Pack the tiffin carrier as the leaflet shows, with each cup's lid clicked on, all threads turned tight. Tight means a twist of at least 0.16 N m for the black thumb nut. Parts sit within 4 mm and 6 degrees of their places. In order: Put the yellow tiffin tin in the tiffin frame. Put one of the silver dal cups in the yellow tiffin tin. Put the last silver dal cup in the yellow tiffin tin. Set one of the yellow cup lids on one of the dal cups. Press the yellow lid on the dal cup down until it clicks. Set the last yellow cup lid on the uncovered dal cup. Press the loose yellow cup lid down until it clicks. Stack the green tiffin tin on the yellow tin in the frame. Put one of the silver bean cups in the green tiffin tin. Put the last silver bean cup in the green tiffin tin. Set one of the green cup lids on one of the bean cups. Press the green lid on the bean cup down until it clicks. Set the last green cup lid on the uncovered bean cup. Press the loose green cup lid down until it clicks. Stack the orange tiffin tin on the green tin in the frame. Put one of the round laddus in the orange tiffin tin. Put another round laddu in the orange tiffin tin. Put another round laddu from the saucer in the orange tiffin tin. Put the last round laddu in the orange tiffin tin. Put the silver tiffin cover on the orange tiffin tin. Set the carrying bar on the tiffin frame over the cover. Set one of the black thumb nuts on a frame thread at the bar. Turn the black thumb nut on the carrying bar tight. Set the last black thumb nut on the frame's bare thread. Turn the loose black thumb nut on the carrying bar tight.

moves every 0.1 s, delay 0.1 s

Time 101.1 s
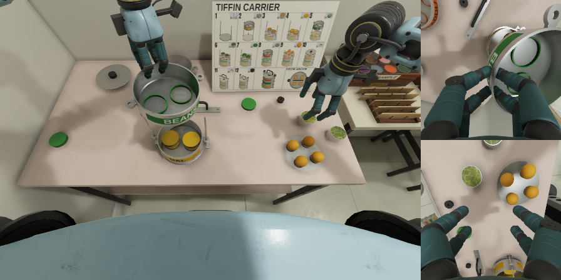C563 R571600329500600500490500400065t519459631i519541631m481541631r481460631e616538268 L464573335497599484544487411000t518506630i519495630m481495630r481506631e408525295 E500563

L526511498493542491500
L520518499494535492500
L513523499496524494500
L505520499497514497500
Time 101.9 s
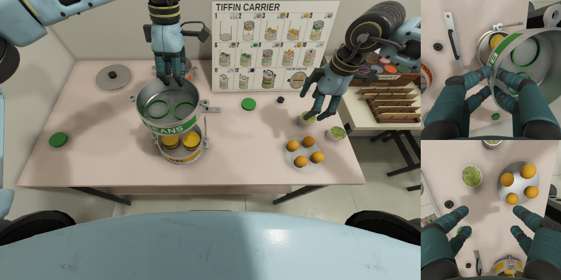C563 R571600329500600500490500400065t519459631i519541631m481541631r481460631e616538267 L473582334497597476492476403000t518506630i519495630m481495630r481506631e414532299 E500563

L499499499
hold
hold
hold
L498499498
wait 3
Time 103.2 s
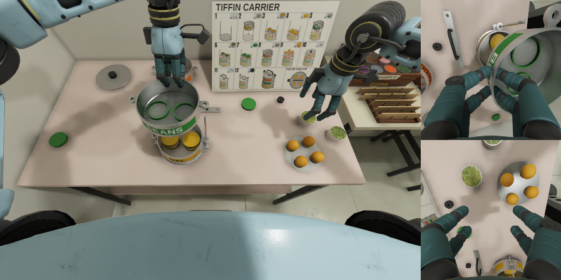C563 R571600329500600500490500400065t519459631i519541631m481541631r481460631e616538268 L472584335497597477492477403000t518506630i519495630m481495630r481506631e414533299 E500563

L498529499
L498526499501499499500
L499521499
L499516499
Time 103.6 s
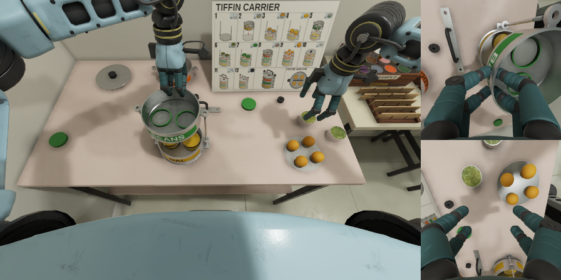C563 R571600329500600500490500400065t519459631i519541631m481541631r481460631e616538267 L472594335497598478492478403000t518506630i519495630m481495630r481506630e413536299 E500563

L499510499500500500500
hold
hold
hold
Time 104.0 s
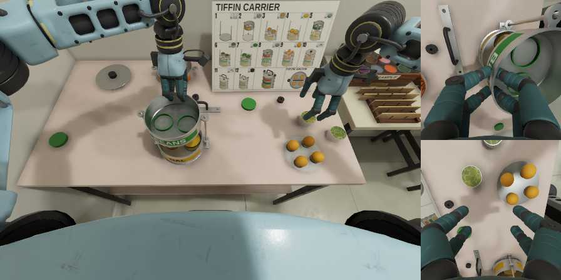C563 R571600329500600500490500400065t519459631i519541631m481541631r481460631e616538267 L472597335498598478493478403000t518506630i519495630m481495630r481506630e413538300 E500563

hold
L500507499
L500517499
L499529499
L499537498
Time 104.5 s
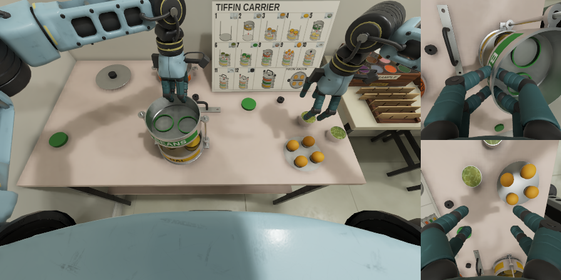C563 R571600329500600500490500400065t519459631i519541631m481541631r481460631e616538268 L472599335498598478492478403000t518506630i519495630m481495630r481506630e413539300 E500563

L499539498
L499535498
L499527499
L499520499
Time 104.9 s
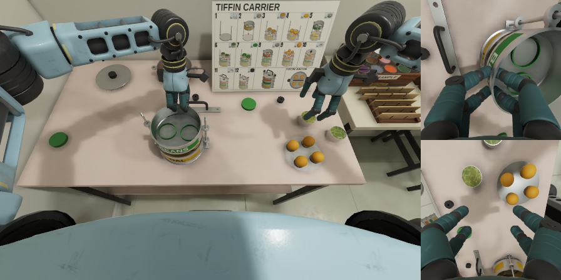C563 R571600329500600500490500400065t519459631i519541631m481541631r481460631e616538267 L472613334498598478493478403000t518506630i519495630m481495630r481506630e414545300 E500563

L499512499
L499506498t500475483i500536470m500536471r500462466
Lt500491496i500514493m500514493r500484492
Lt500501500i500499500m500499500r500501500
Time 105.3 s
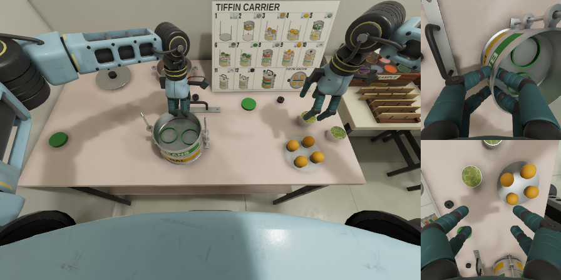C563 R571600329500600500490500400065t519459631i519541631m481541631r481460631e616538267 L472617335498598478492478403000t518507630i519495630m481495630r481507631e414547300 E500563

L499500499500500500500t500503500i500497500m500497500r500503500
Lt500504500i500495500m500495500r500505500
Lt501509500i500489500m500489500r500509500
Lt501509500r500508500
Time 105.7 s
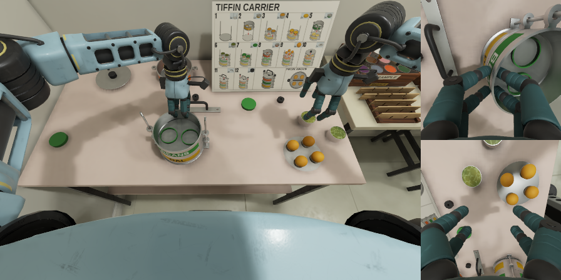C563 R571600329500600500490500400065t519459631i519541631m481541631r481460631e616538268 L472617335498598478492478403004t518511630i519491631m481491631r481511631e414547301 E500563

Lt500505500i500494500m500494500r500505500
hold
hold
R507503497500507500500 L500492499501499500500t500499501
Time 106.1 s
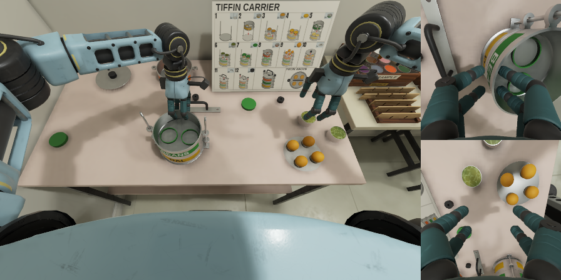C563 R571600329500600500490500400065t519459631i519541631m481541631r481460631e616538268 L472617335498598478492478403018t518518630i519483631m481483631r481517631e414547301 E500563

R515507495500514500500 L499483499
R524511492500526500500 L497473499502498500500
R529513491500536500500 L493467498502497500500e492482497
R531514490500543499500 L482467497502496501500
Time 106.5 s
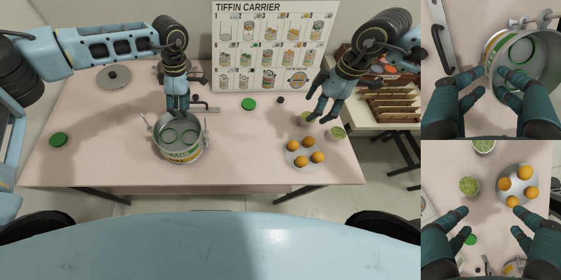C563 R577603327500600500467500406065t519459631i519541631m481541631r481460631e618540263 L472610334498598480494480402017t518517631i519483631m481483631r481517631e412543300 E500563

R530514491500546499500 L469471497503495501500
R528514491500546499500 L454477496503493501500
R527513492500546500500 L442483495504491501500
R527512491500546500500 L435488493505490501500
